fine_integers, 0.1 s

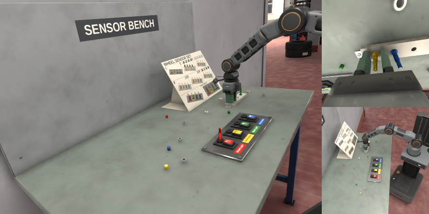R 212 -569 28, 1 0 -100, -90 -44 -1, 27. Base. Camera 962 292 435, -34 -87 -34, -90 41 -13
21174,-56875,2825,-26589,16639,-82,2743,0,0,0

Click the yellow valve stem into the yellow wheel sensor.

21206,-56883,2779,-26576,16661,-36,218,1,-1,2
